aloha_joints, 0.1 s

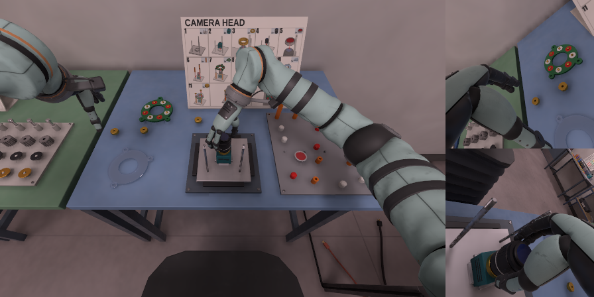R joints 69 27 -46 83 -119 114 76, 445 -6 101, 1 0 -100, -65 76 -1, 51, tips 13 7 104, 20 71 106, 6 72 105. L joints 92 91 -75 133 97 -96 116, 447 285 206, 0 0 -100, -94 -34 0, 81, tips 13 10 103, 18 -89 104, 3 -90 105. Torso joints 251. Base. Head 0 48. Camera 131 0 509, 58 0 -82, 0 -100 0
[1.611, 1.591, -1.310, 2.314, 1.686, -1.668, 2.018, 1.00, 0.013, 0.010, 0.103, 0.018, -0.089, 0.104, 0.003, -0.090, 0.105, 1.213, 0.472, -0.796, 1.440, -2.080, 1.983, 1.326, 0.63, 0.013, 0.007, 0.104, 0.020, 0.071, 0.106, 0.006, 0.072, 0.105, 0.251, 0.000, 0.000, 0.000, -0.001, 0.839]

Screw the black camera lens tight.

[1.612, 1.594, -1.310, 2.317, 1.687, -1.668, 2.019, 1.00, 0.013, 0.010, 0.103, 0.018, -0.089, 0.104, 0.003, -0.090, 0.105, 1.411, 0.432, -1.037, 1.231, -1.960, 2.160, 0.764, 0.64, 0.012, 0.007, 0.104, 0.020, 0.071, 0.106, 0.006, 0.072, 0.105, 0.251, 0.000, 0.000, 0.000, -0.002, 0.837]
